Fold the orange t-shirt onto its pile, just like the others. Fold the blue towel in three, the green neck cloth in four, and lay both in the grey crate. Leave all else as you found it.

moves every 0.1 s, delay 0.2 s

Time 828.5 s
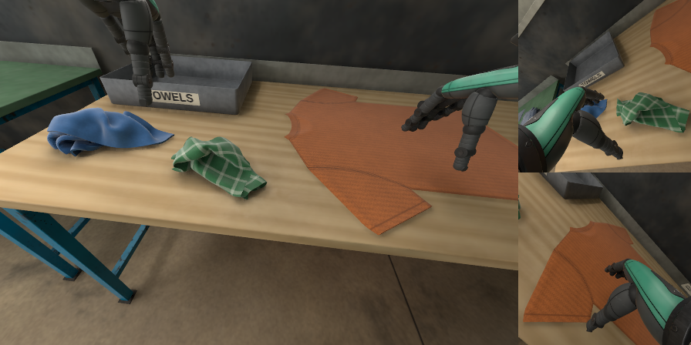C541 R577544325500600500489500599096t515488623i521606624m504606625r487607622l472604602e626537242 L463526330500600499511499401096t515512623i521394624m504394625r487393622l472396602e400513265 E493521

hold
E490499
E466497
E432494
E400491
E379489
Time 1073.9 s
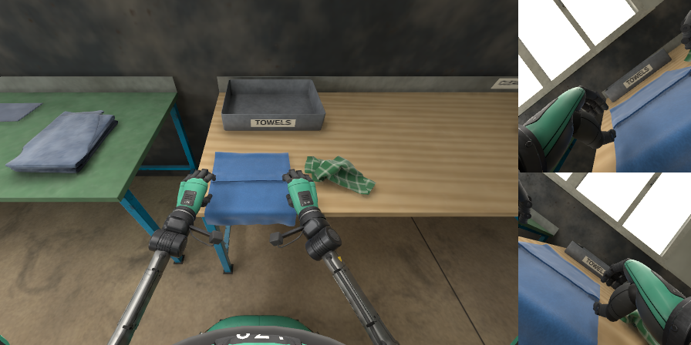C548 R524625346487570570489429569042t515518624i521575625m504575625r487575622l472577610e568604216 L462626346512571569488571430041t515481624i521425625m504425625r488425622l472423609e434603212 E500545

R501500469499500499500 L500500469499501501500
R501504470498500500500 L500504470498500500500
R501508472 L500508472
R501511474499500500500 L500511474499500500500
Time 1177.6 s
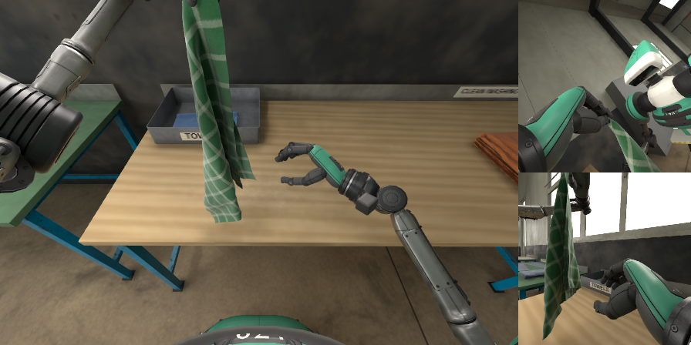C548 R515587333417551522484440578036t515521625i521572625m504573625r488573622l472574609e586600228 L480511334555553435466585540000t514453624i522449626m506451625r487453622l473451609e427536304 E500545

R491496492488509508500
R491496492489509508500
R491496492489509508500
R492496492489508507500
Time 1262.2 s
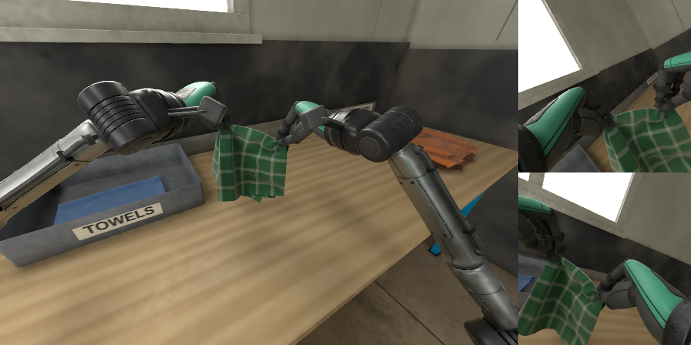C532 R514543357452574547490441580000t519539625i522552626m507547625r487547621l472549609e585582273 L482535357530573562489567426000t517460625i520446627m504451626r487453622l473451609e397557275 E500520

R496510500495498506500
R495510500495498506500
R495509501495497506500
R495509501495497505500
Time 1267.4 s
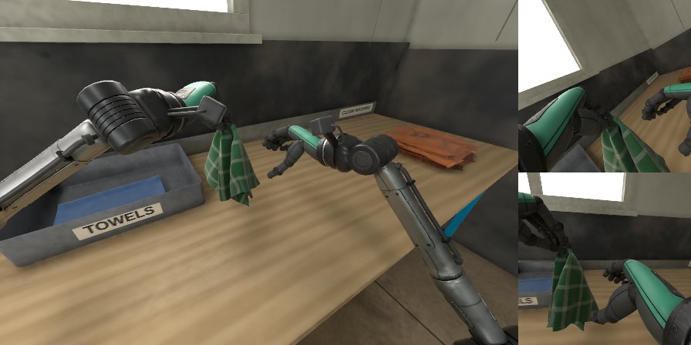C532 R507555357431567525492458590073t515502625i521591625m504590626r487591622l473589609e581587270 L482535357530573562489567426000t517460625i520446627m504451626r487453622l473451609e397557275 E500520

hold
hold
hold
hold
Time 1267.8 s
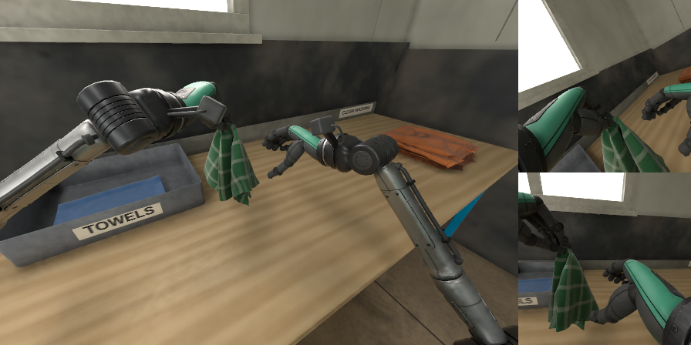C532 R507555357431567525492458590073t515502625i521591625m504590626r487591622l473589609e581587270 L482535357530573562489567426000t517460625i520446627m504451626r487453622l473451609e397557275 E500520

hold
hold
hold
hold
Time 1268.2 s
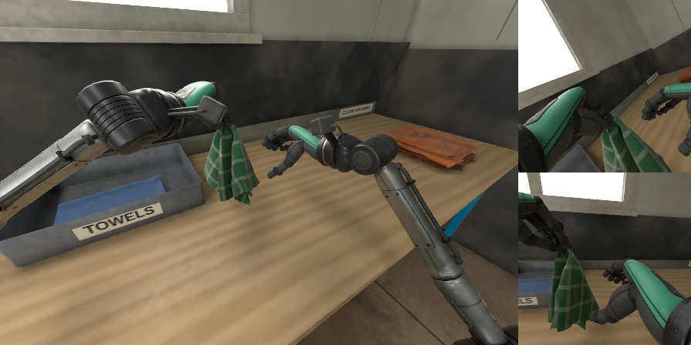C532 R507555357431567525492458590073t515502625i521591625m504590626r487591622l473589609e581587270 L482535357530573562489567426000t517460625i520446627m504451626r487453622l473451609e397557275 E500520

hold
hold
hold
hold
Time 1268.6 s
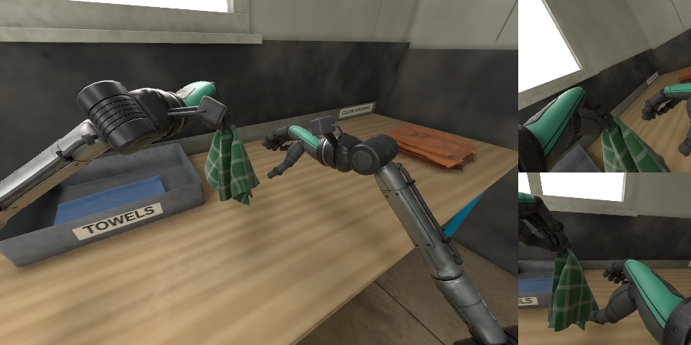C532 R507555357431567525492458590073t515502625i521591625m504590626r487591622l473589609e581587270 L482535357530573562489567426000t517460625i520446627m504451626r487453622l473451609e397557275 E500520

hold
R501500498499501502500t500499499i500498500m500499499l499501500
R501500496497503503500t500504499i500493500m500495499r500494500l499497500
R501501495496504504500t500510500i500494500m500495500r500490500
R502502495496505505500t500506500i500495500m500495500r500496500l500496500
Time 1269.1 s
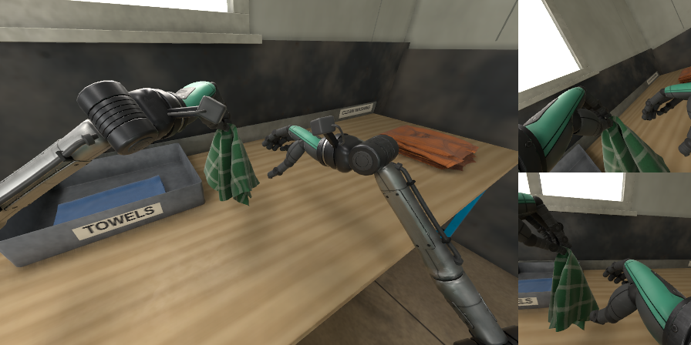C532 R508555356430566525494459591072t515502624i521590625m504589625r487591622l473589609e581588269 L482535357530573562489567426000t517460625i520446627m504451626r487453622l473451609e397557275 E500520

R501502494495506506500t500505500i500495500m500495500r500495500l500497500
R501502494495506506500t500501500i500499500m501500500
R501502493495506506500t501510500i500495500m500498500
R500502492494507506500t500502500i500498500m500498500
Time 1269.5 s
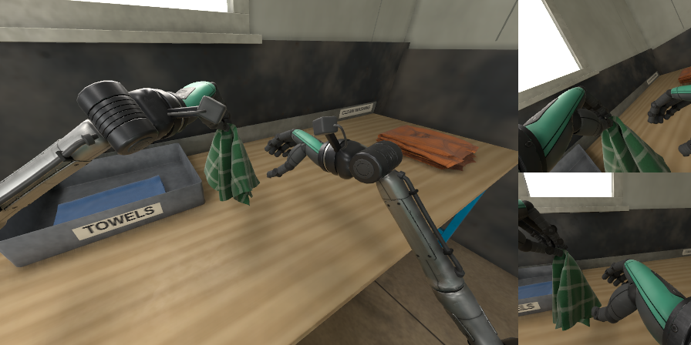C532 R508555355427563526503464593058t515510624i521583625m504583625r487584622l472584609e580591267 L482535357530573562489567426000t517460625i520446627m504451626r487453622l473451609e396557275 E500520

R500503492494507507500t500506500i500496500m500497500
R500503493494507507500t500498500i500501500
R499503493494508507500t500498500i500501500
R498503492494508507500
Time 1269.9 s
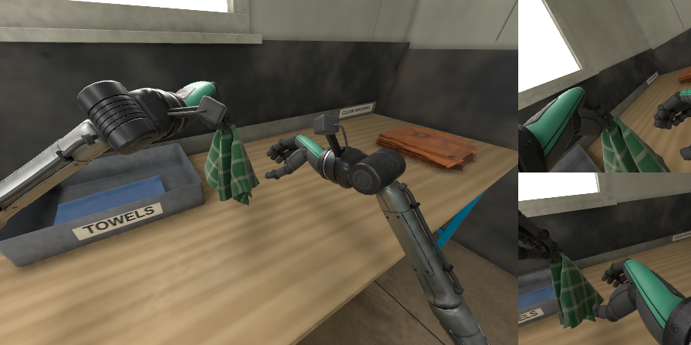C532 R508556351424558529515473595050t515515624i521579625m504581625r487581622l472583609e577594264 L482535357530573562489567426000t517460625i520446627m504451626r487453622l473451609e397557275 E500520

R498503492493508508500
R498503493493508508500
R497503493494508507500
R496504493493507507500e491505494
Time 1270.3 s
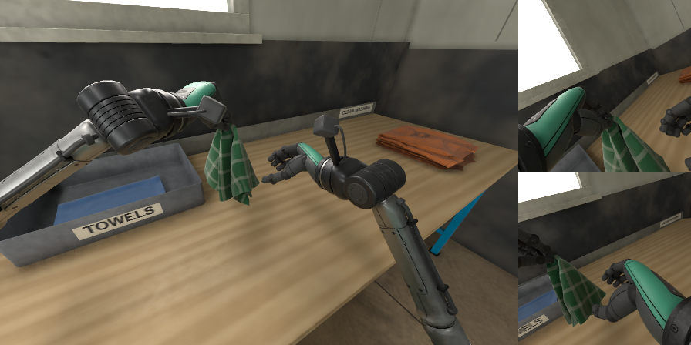C532 R508558349421552533529485594051t515514624i521580625m504580625r487581622l472583609e572598260 L482535357530573562489567426000t517460625i520446627m504451626r487453622l473451609e397557275 E500520

R496503493493507507500e497502497
R496503493494507507500e502501498
R495504493494507507500e499502498
R495503493494507507500e499501499
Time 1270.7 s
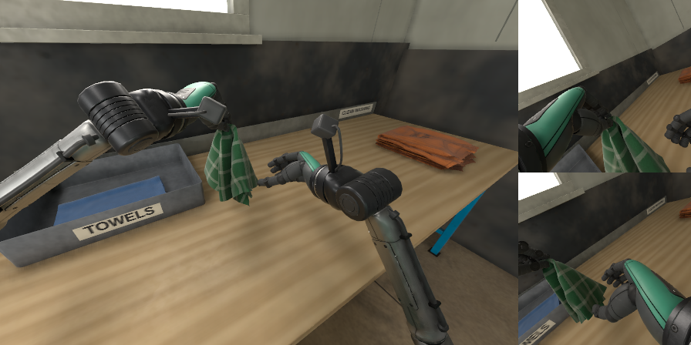C532 R506559346420547537541498591051t515514624i521580625m504580625r487581622l472583609e569601258 L482535357530573562489567426000t517460625i520446627m504451626r487453622l473451609e397557275 E500520

R495503493494507506500e501500501
R495503494495506506500e499500500
R495502495496505506500e496501500
R495502495496505505500e497500501
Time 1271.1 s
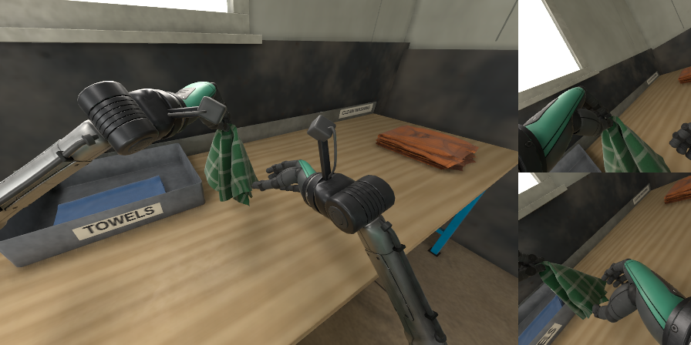C532 R504561343419542542550511586051t515514624i521580625m504580625r487581622l472583609e569601257 L482535357530573562489567426000t517460625i520446627m504451626r487453622l473451609e397557275 E500520

R495502496496505504500e499499502
R496501496497504504500e500498502
R498501497498502502500
hold
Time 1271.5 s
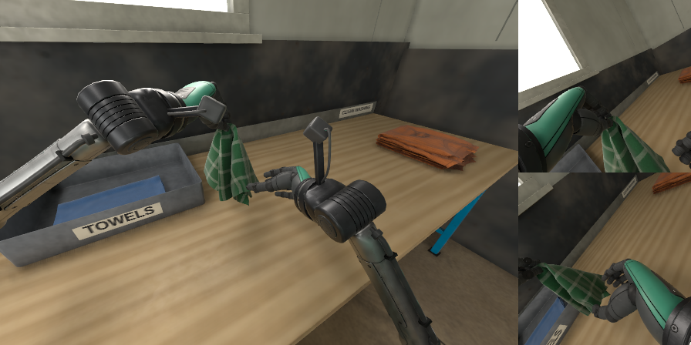C532 R502562341420538546556520581051t515514624i521580625m504580625r487581622l472583609e568601258 L482535357530573562489567426000t517460625i520446627m504451626r487453622l473451609e397557275 E500520

hold
hold
hold
R500500500
R499500500
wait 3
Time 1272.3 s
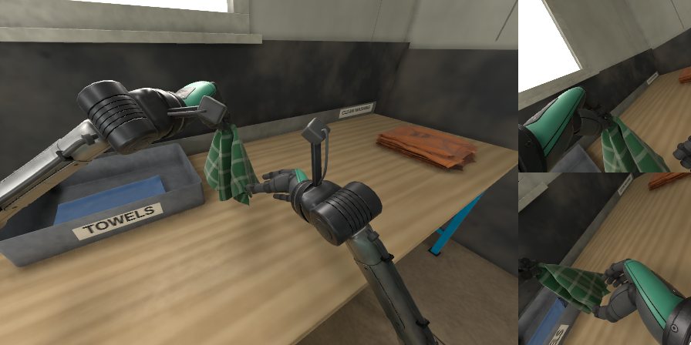C532 R501562341420537547557523579051t515514624i521580625m504580625r487581622l472583609e568601258 L482535357530573562489567426000t517460625i520446627m504451626r487453622l473451609e396557275 E500520

R497500501500501500500
R494501502500503499500
R492502503501504498500e497497505
R492503503501504498500e500495507
R491503503501505498500e500495508
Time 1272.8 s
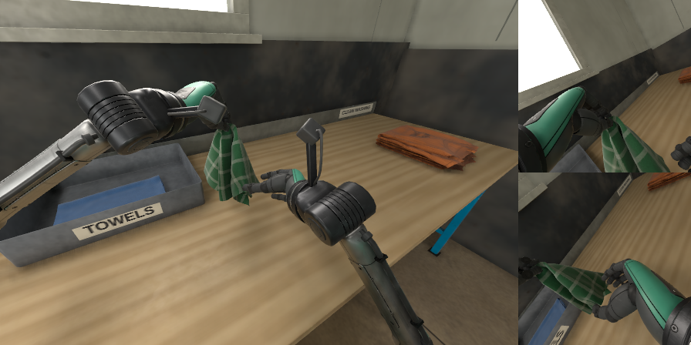C532 R500562341421538548558522578051t515514624i521580625m504580625r487581622l472583609e566601258 L482535357530573562489567426000t517460625i520446627m504451626r487453622l473451609e396557275 E500520

R491503504501505498500e498495509
R490502504501505498500e497494510
R490503503501505498500e498494509
R492503503501504498500e499494509
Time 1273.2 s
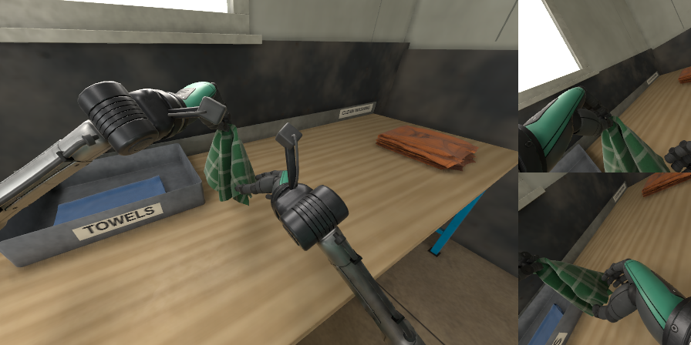C532 R496564344426540555565519574051t515514624i521580625m504580625r487581622l472583609e565598263 L482535357530573562489567426000t517460625i520446627m504451626r487453622l473451609e396557275 E500520

R494501502501503498500e500495508
R497501501
hold
hold
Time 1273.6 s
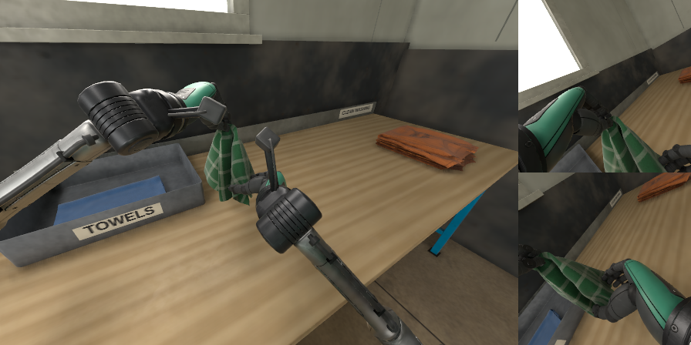C532 R493565345431541559569516570051t515514624i521580625m504580625r487581622l472583609e565596266 L482535357530573562489567426000t517460625i520446627m504451626r487453622l473451609e397557275 E500520

hold
Rt500506500i500495500m500495500r500494500l500495500
Rt500511500i500489500m500489500r500488500l500490500
Rt500512500i500488500m500488500r500487500l500489500
Rt500511500i500488500m500488500r500488500l500489500
Rt501504499i500497500m500499500r500496500l500494500
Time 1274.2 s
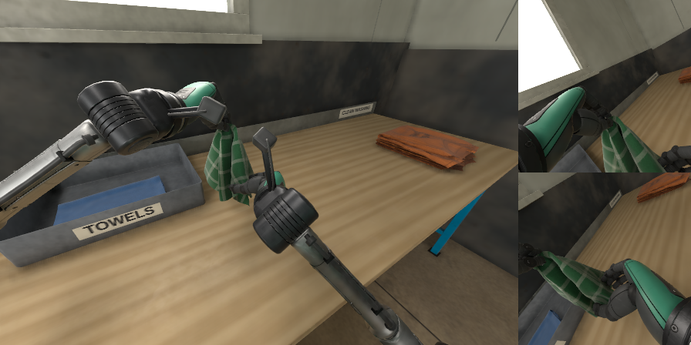C532 R493565345431541559570516570041t515519624i521575625m504575625r487574622l472577609e565596266 L482535357530573562489567426000t517460625i520446627m504451626r487453622l473451609e397557275 E500520

Rt502519494i500490497m500495498r500496499l500493500
Rt503531487i499483494m500491497r500496499l500494500
Rt503531486i499482494m500489497r500496500
Rt502519491r500497500l500497500
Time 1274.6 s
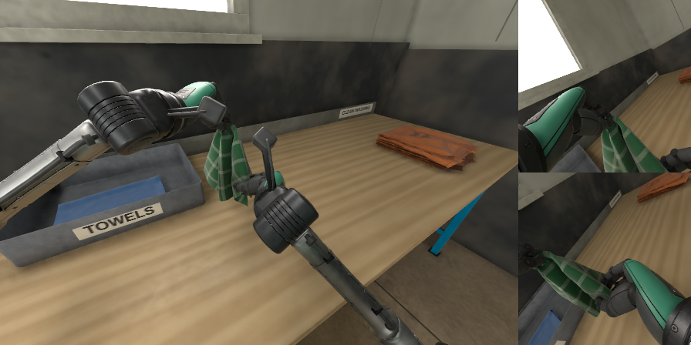C532 R493565345431541559570516570017t516532623i521564625m504566625r487564622l472566610e565596266 L482535357530573562489567426000t517460625i520446627m504451626r487453622l473451609e397557275 E500520

Rt502516493r500497500l500497500
Rt502513495i500488497r500497500l500497500
Rt501508497i500490497m500495499r500497500l500497500
Rt500503500i500493498m500496500r500497500
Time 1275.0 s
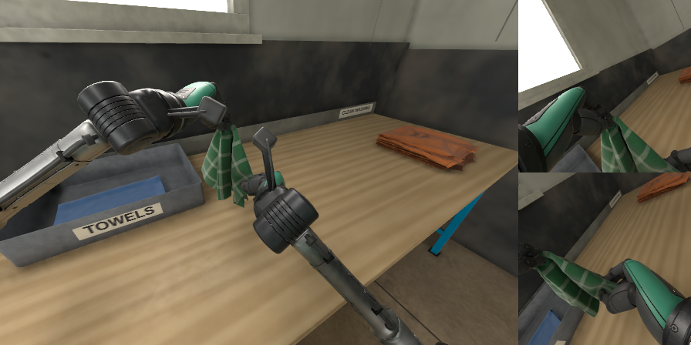C532 R493565345431541559570516570000t516545619i520559624m504560624r487559621l472561610e565596266 L482535357530573562489567426000t517460625i520446627m504451626r487453622l473451609e397557275 E500520

Rt500500501i500495499m500497500r500497500l501498500
Rt500498501i501496499m500498500l501498500
Rt500497502i501497500r500498500l500498500
Rt499497501i500498500
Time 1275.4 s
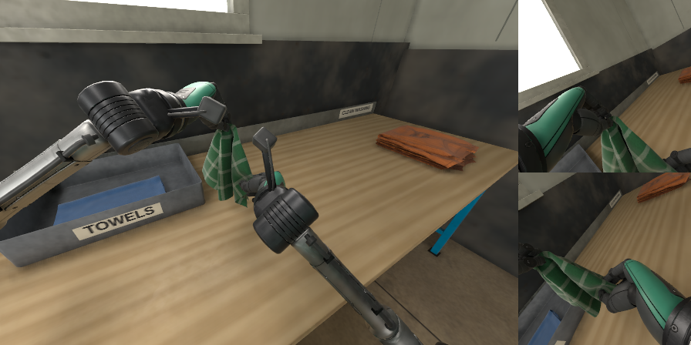C532 R493565345431541559570516570000t516543621i520558625m504559625r487555622l472558610e565596266 L482535357530573562489567426000t517460625i520446627m504451626r487453622l473451609e397557275 E500520

Rt499497501i500499500l500499500
Rr500499500l500498500
Rt500498501m500500501
Rt500498501
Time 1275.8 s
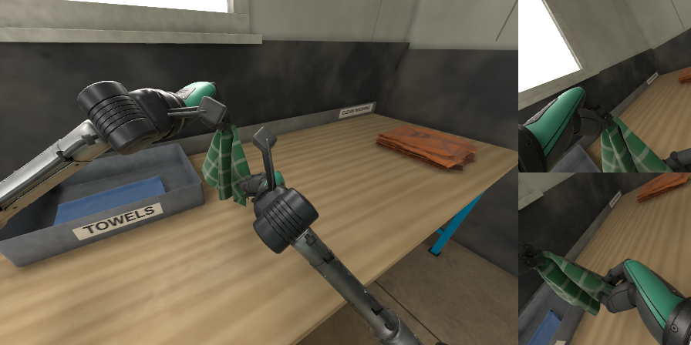C532 R493565345431541559570516570003t515539623i521556625m504557624r487554622l472556610e565596266 L482535357530573562489567426000t517460625i520446627m504451626r487453622l473451609e397557275 E500520

Ri500501501
Rr500499500
Rm500499500
Ri500499500r500499500l500499500
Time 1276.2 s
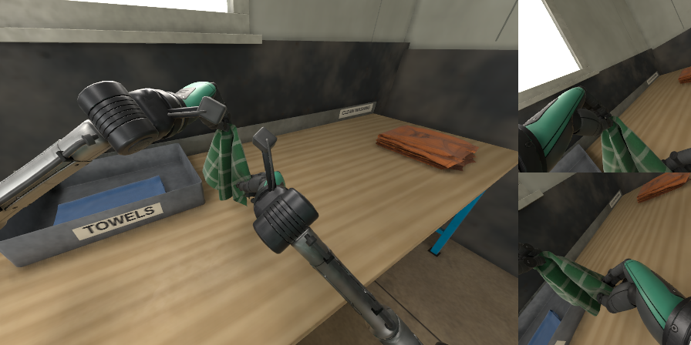C532 R493565345431541559570516570005t515536624i521556625m504557625r487553622l472554610e565596266 L482535357530573562489567426000t517460625i520446627m504451626r487453622l473451609e397557275 E500520

Rr500499500
hold
Rt500504499i500497499m500499499r500499500
Rt502516495i499491497m501496498
Rt503527488i499486494m501492497
Rt505533482i499482491m501490495
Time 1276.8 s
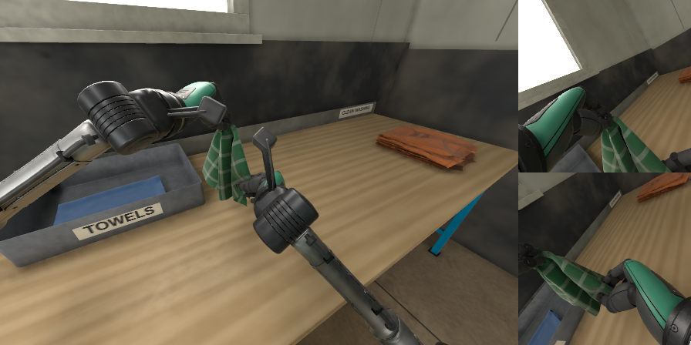C532 R493565345431541559570516570002t515538624i521554625m504556625r487551622l472553610e565596266 L482535357530573562489567426000t517460625i520446627m504451626r487453622l473451609e397557275 E500520

Rt505533482i499481491r500499500l500499500
hold
hold
Rt506533482m500489495
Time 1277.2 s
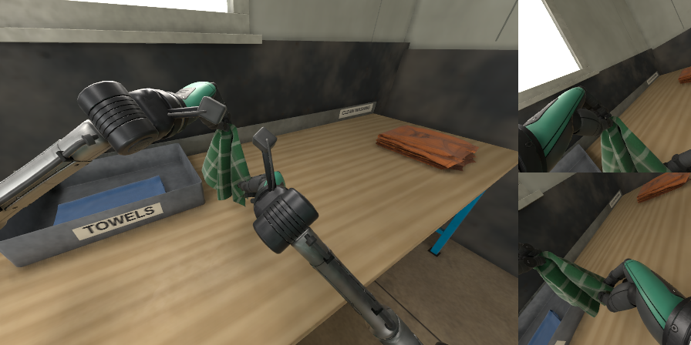C532 R493565345431541559570516570000t514540623i517555625m505556625r487550622l472552610e565596266 L482535357530573562489567426000t517460625i520446627m504451626r487453622l473451609e397557275 E500520

hold
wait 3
R501499500501499499500
R503499501502498497500
R504498501502498496500
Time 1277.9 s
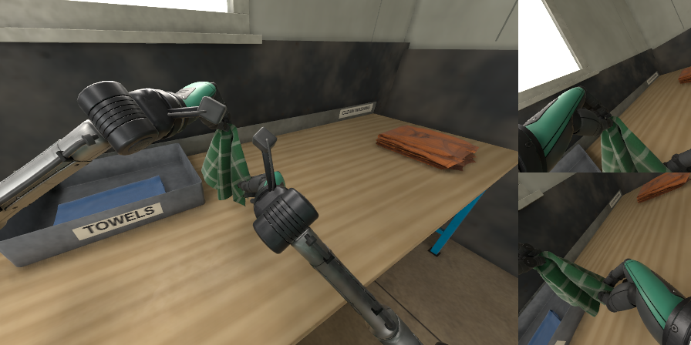C532 R493565345431541559569516570000t514540623i518555625m505556625r487550622l472552610e565596266 L482535357530573562489567426000t517460625i520446627m504451626r487453622l473451609e397557275 E500520

R505498500502498495500
R505498500502498495500
R505498501502498495500
R505497502502497494500i502480491
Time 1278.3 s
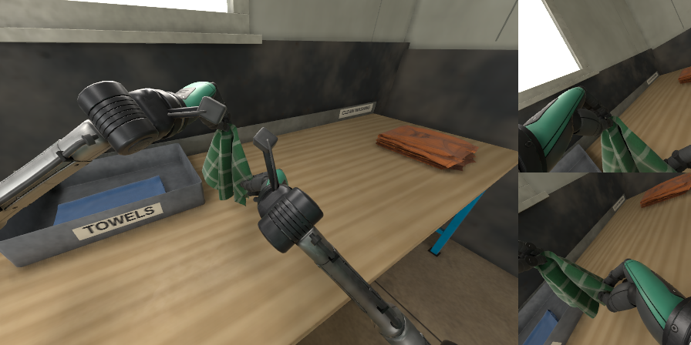C532 R495565345432544559568509573000t514540623i518555625m505556625r487550622l472552610e568595267 L482535357530573562489567426000t517460625i520446627m504451626r487453622l473451609e397557275 E500520

R506497502503497494500
R506497501503497494500l500499500
R506497501502497493500
R507496502503497493500
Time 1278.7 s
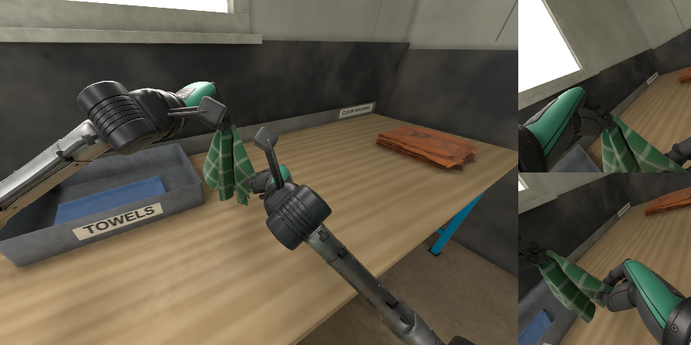C532 R497564346433547558566502575000t515540623i519555625m505556625r487550622l472552610e571594267 L482535357530573562489567426000t517460625i520446627m504451626r487453622l473451609e397557275 E500520

R507496502503496493500
R507496502503496493500
R507495502503496493500e513492504
R508495502503496492500e514491504
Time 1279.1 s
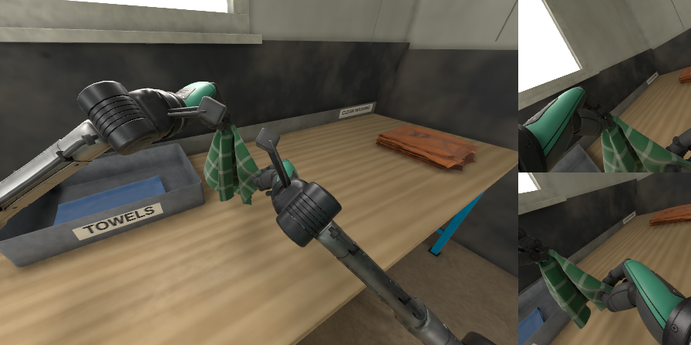C532 R499563347436552556562492578000t515540623i519555625m505556625r487550622l472551610e575592268 L482535357530573562489567426000t517460625i520446627m504451626r487453622l473451609e397557275 E500520

R508495502503496492500e512492503
R508494502504496492500e511492502
R508493503504497492500e511491502
R508492503504496492500
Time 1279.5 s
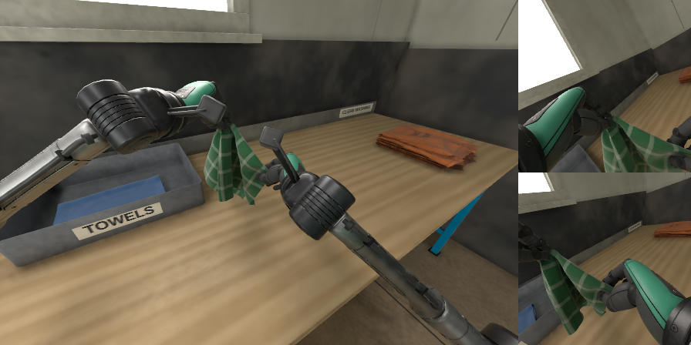C532 R503561347438557555555481581000t515540623i519555625m505556625r487550622l472551610e581588269 L482535357530573562489567426000t517460625i520446627m504451626r487453622l473451609e397556275 E500520

R508493503503496491500
R507493503503496491500r500499500
R507492504504496492500
R507493504504496492500
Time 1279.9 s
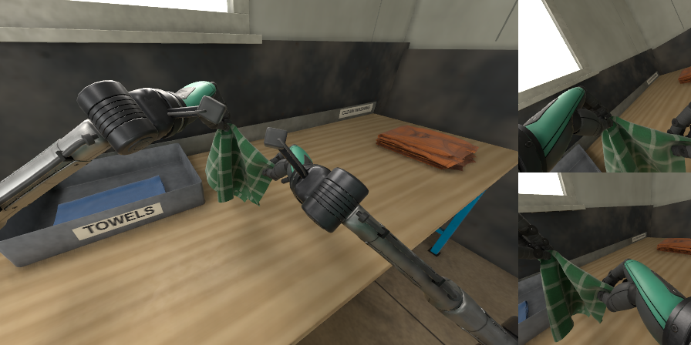C532 R506558349443561555548470583000t516540623i519555625m505556625r487550622l472551610e586584270 L482535357530573562489567426000t517460625i520446627m504451626r487453622l473451609e396557275 E500520

R507492504503496492500
R506491503503496492500
R506492503504496491500
R506492504504496491500
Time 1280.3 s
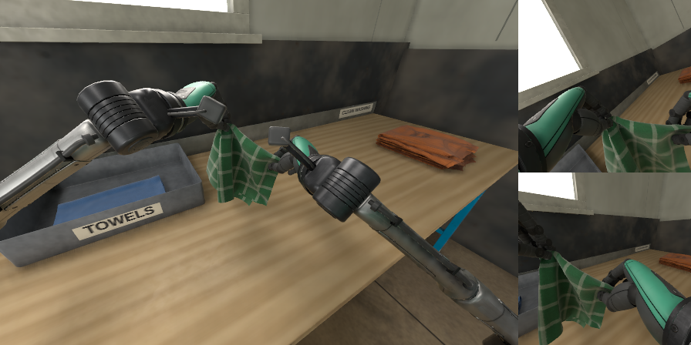C532 R509555351448565555538460584000t516541623i519555625m505556625r487549622l472551610e590580271 L482535357530573562489567426000t517460625i520446627m504451626r487453622l473451609e396557275 E500520

R506492504503496492500
R505491503503496492500
R504491503504496492500
R504491502503496492500
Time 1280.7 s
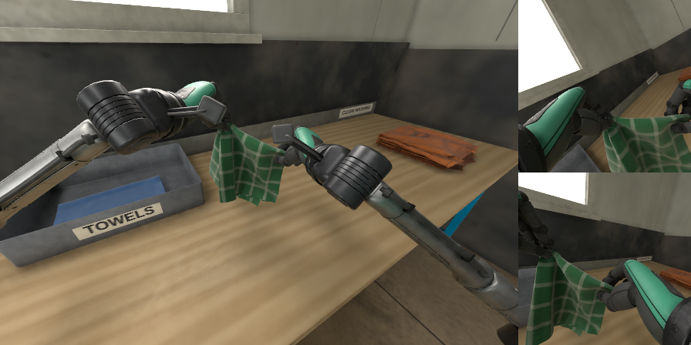C532 R512552352454569555526451583000t516541623i519556625m505555625r487549622l472551610e594575272 L482535357530573562489567426000t517460625i520446627m504451626r487453622l473451609e396557275 E500520

R504492502503497493500
R504492502503497493500
R503493503503496493500
R502493503503496493500
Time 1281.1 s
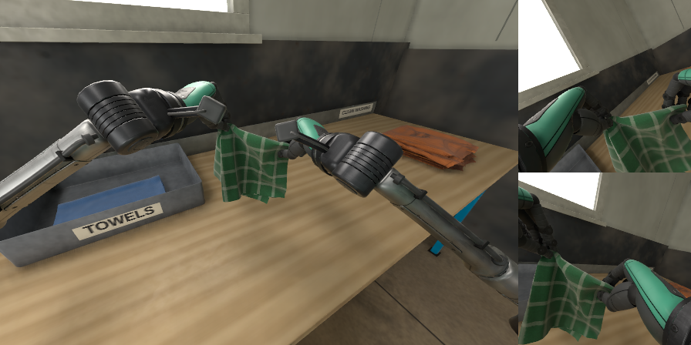C532 R514549353458571556517445582000t516541623i519556625m505555625r487549622l472551610e596572273 L482535357530573562489567426000t517460625i520446627m504451626r487453622l473451609e397557275 E500520

R502493502503497493500
R502494502503497494500
R502494502503497494500e505490501
R501494502502497494500
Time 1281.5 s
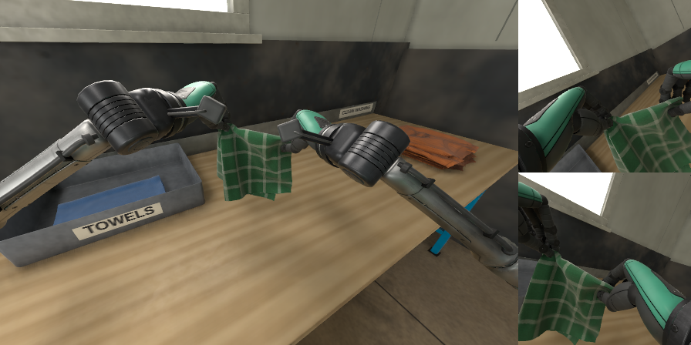C532 R516545355464573558505440580000t517541623i519556625m505555625r487549622l472551610e598568273 L482535357530573562489567426000t517460625i520446627m504451626r487453622l473451609e397557275 E500520

R501494502502497494500
R501495502502498495500
R501495501502498496500
R501495501502498496500
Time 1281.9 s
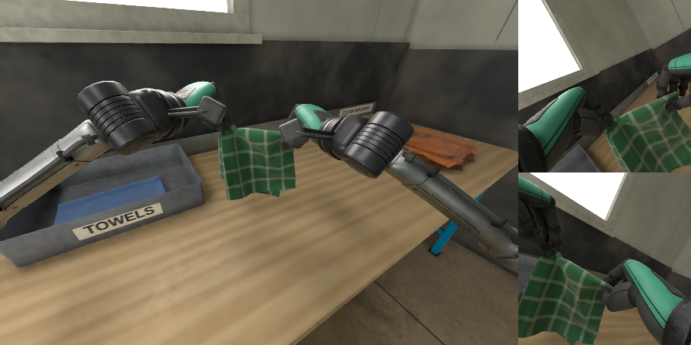C532 R516543356468574559496437578000t517541623i519556625m505555625r487549622l472551610e599565274 L482535357530573562489567426000t517460625i520446627m504451626r487453622l473451609e396557275 E500520

R501496501502498496500
hold
R500499500
hold
